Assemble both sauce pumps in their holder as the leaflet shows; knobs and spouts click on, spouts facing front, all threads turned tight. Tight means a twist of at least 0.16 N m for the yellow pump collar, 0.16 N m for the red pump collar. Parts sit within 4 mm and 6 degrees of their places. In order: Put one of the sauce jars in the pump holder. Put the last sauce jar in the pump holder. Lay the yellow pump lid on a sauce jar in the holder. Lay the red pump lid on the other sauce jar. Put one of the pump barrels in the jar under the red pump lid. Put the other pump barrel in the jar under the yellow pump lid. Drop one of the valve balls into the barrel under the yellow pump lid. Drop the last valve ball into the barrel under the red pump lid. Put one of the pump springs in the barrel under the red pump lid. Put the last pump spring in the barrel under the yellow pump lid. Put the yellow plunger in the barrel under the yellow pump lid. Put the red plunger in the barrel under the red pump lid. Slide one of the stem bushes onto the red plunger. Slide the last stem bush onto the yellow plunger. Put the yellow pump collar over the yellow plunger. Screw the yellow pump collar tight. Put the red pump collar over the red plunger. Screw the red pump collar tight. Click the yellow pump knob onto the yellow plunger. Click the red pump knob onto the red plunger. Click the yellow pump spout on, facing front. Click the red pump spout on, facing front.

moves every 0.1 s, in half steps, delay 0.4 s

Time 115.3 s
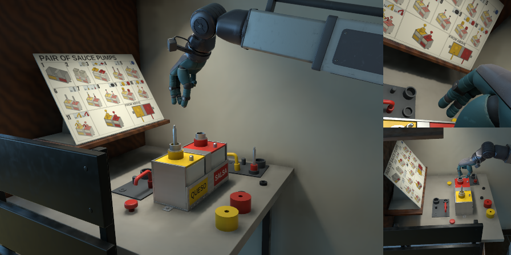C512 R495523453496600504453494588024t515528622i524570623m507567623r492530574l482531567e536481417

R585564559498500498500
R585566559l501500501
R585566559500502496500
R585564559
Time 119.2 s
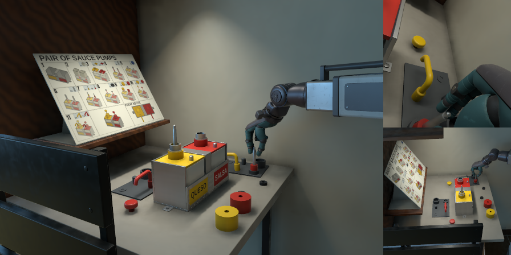C512 R552576491500600500453500588014t515533622i524561622m507562623r491532578l482532571e581524447

Rt500504500i500496499m500495500
Rt500500499i500501500m500498500
Rt501505498i499499500m499499499r500499499l500500499
Rt502510496i499496499m499497498r500499496l501499497
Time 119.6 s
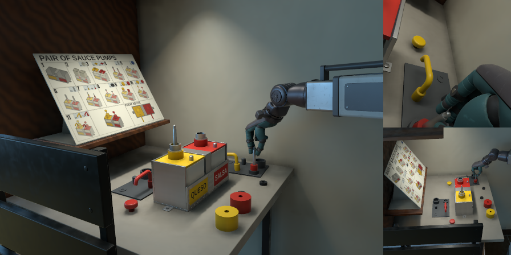C512 R552576491500600500453500588006t515537622i524559622m507556623r491532578l482532571e581524447

R500498500t502512495i499493498m499495497l502499496
R500486500i499492498r500499496l502500496
R498472500t502509497r500499496l502500496
R498458500t502508497r500499496l501499496
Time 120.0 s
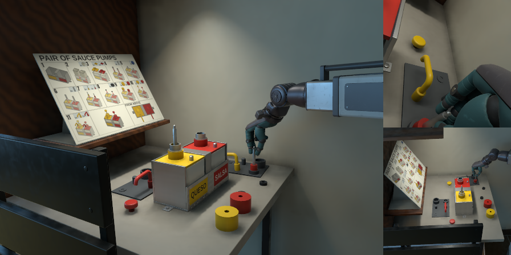C512 R552576491500600500453500588002t515539621i524560622m506553622r492531578l482532570e581524447

R496442500500500498500t502509497i498491498m500497499r500499496l501499496
R486416498t503510496r500499496l501499496
R471396493t503511496r500499496l501500497
R450396487m500497499r500499496l501500497
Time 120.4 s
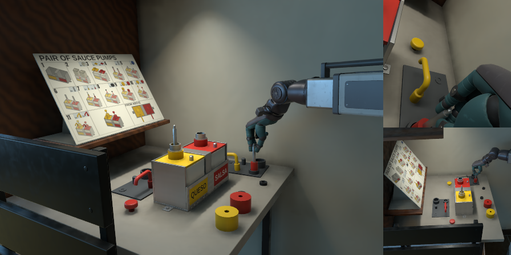C512 R552572491500600500453500588000t514541621i524559622m505550621r492530573l483531564e581519447

R432404483500500500500r500499496
R413420479
R401436474r500500497l500501499
R392444471
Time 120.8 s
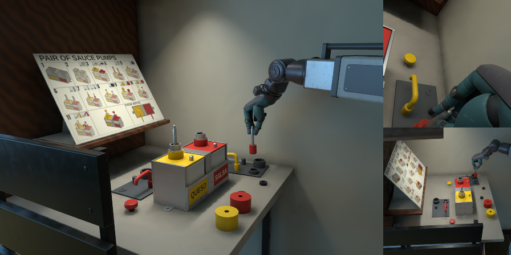C512 R550555491500600500453500588000t514540621i524558622m506549621r492529569l484530560e578507446

R390452471
R395464473t504512496r500500497
R407480476
R442506484
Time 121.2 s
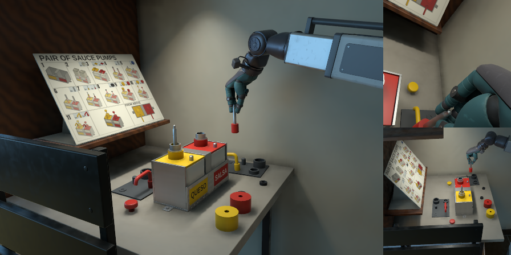C512 R532537486501600500453500588000t514540621i524558622m506549621r492528566l484530557e563491444

R477526494
R494522501
Rt503508497i498493498m500499499
Rt503504499i499495499m500501500r499501499
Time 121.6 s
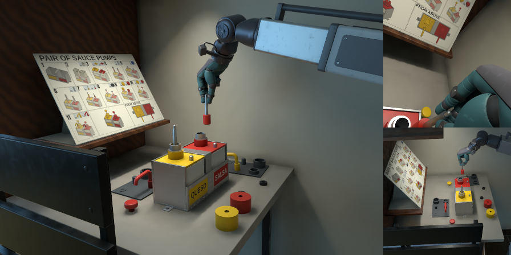C512 R508529480501600500453501588000t514540622i524558622m506549621r492528564l483531557e541485440

Rr499501500l501500503
Rt503505498r499501501
Rm500499500r500501501l501500504
R500500502
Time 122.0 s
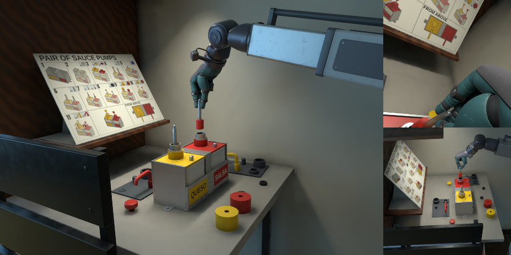C512 R506533479501600500453500588000t514540622i524558622m506550621r492528564l483531557e540487440

hold
hold
R500500500
hold
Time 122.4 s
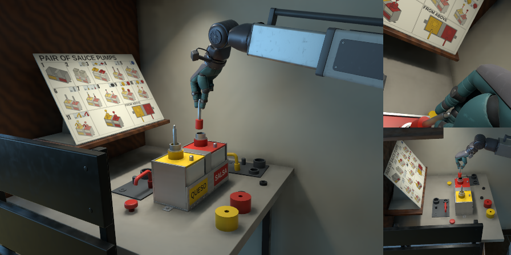C512 R506533479500600500453500588000t515539622i524558622m506550622r492529567l483531559e540487440

hold
hold
R498504500500500498500
R498508500500500496500
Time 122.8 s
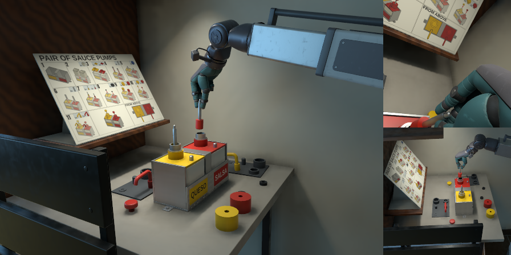C512 R507533480500600500453500588000t515539622i524558622m506550622r492530567l483531560e541487440

R498510502498500496500
R498510502498500496500
R498510500500500496500
R498512500
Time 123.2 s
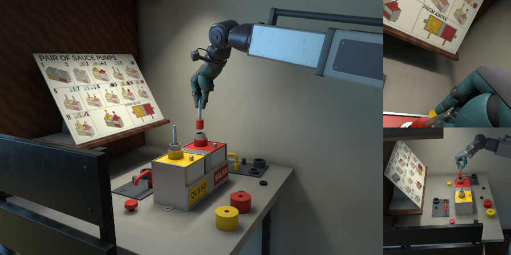C512 R507533479501600500453501588000t515539622i524558622m506550622r492530567l483531560e540487440

R500512500
R500510502
R500508502
hold
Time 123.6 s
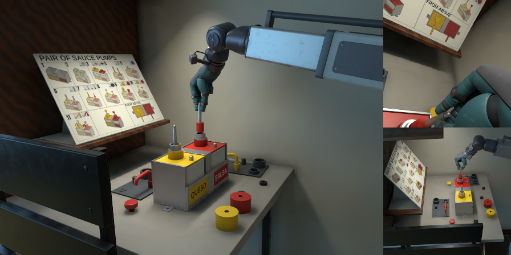C512 R506535479504600499453503588000t515539622i524558622m506550622r492530567l483531560e539489440

R498502500
hold
hold
hold
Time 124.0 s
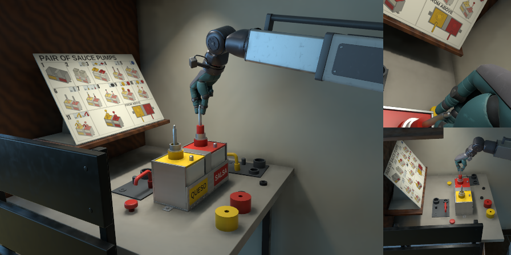C512 R507538480504600499453503588000t515539622i524558622m506550622r492530567l483531560e539491440

R500518500
R500536500
R498538502
R498532502
R500518500
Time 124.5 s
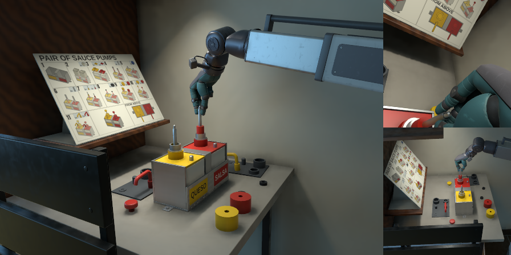C512 R506538479504600499453503588000t515539622i524558622m506550622r492530567l483531560e539492440

hold
hold
hold
Rt502503499i499498499r499500500l500500501
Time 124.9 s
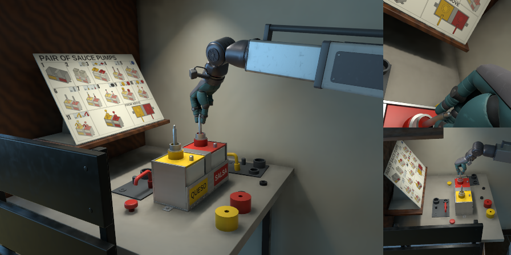C512 R506546480504600499453503588000t515539622i524558622m506550622r492530567l483531560e539497440

Rt499500500i500499500r500500499l500500499
R498500502500498500500t500499500i500501500m500501500r500500499l501500500
Rr501500500l501500500
R500500500500498500500t501499500i500501500m500502500
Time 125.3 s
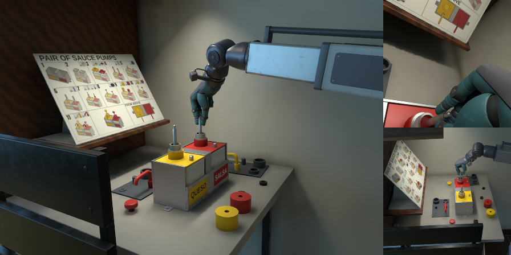C512 R507546479504600499453503588000t515539622i524558622m506550622r492530567l483531560e539498440

R500496500i500502500m500502500
R500482500t500496500i500505501m500506500r499500500l500500501
R500466500t500492500i500507501m500512501r499500503l499501504
R506444499t500490500i500509500m500515501r499502505l499500505
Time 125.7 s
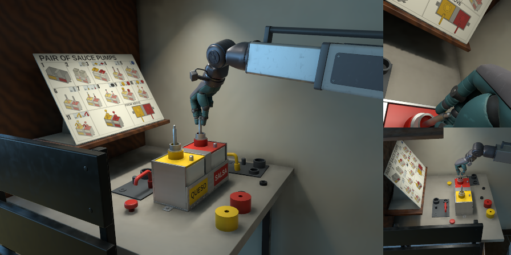C512 R506546480504600499452503588002t514537622i524559622m506551622r493530567l483531559e539498440

R520438498500496500500t500489500i500510500m500515501r499502505l500500503
R547488491500482500500r499502504l500500505
R573550484498470500500i500503500l500500505
R585582483498468502500r500500502
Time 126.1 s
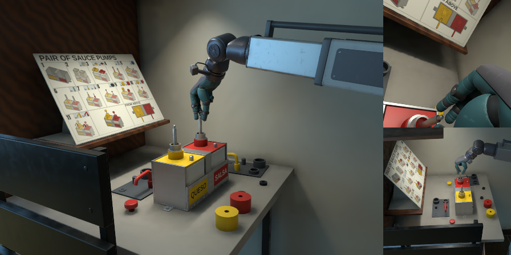C512 R507539479504600499452503587019t515530622i524566623m506562622r492530571l482531562e540492440

R583590485500468502500r500500501l500501502
R581592483500468502500m500501500r500500501l500501502
R579592484500468502500r500500501
R579590484500468502500l500501502
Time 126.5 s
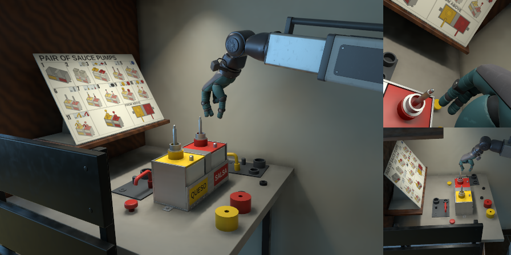C512 R521545476503600499436503577034t515523622i524573623m506572623r491532575l482531567e557497439

R581590483498468500500r500499501l500501502
R577586486498470500500
R567580487500474500500
R543562491500482500500
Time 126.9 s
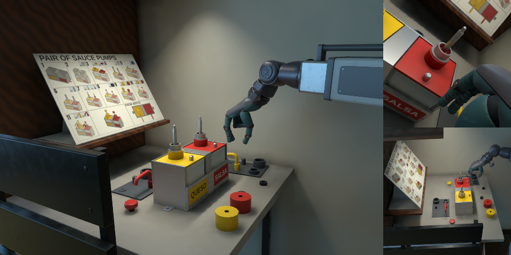C512 R539565472501600501419500559035t515523622i524573623m506573623r491532577l482531569e577514437

R518542496
R504522500500496498500
R500506500500498498500
hold
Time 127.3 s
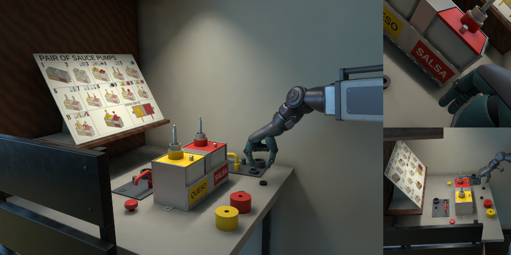C512 R553580469499600501410499544035t515523622i524573623m506573623r491531578l481532570e590526438

hold
hold
hold
R496502500
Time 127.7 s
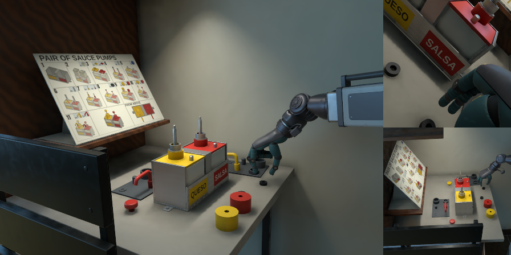C512 R554584469500600500409500541035t515523622i524573623m506573623r491531578l481532570e592530438

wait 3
R498510500
R498522500
R498534502
R498538502
R500530500
